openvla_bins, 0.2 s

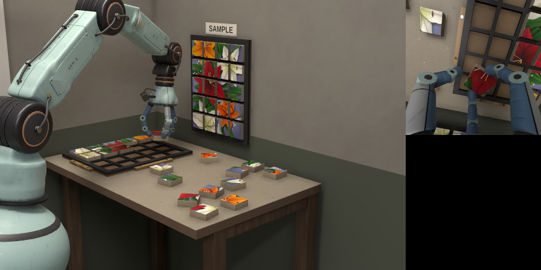R -134 -5 1827, -8 99 10, -41 -12 90, 51, tips 0 -31 146, 31 15 146, -31 15 146. Base. Camera 542, -1 -97 -26

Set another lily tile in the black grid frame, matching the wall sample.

96 126 157 131 91 122 65 128 128 128 128 128 128 128 128 128 128 128 128
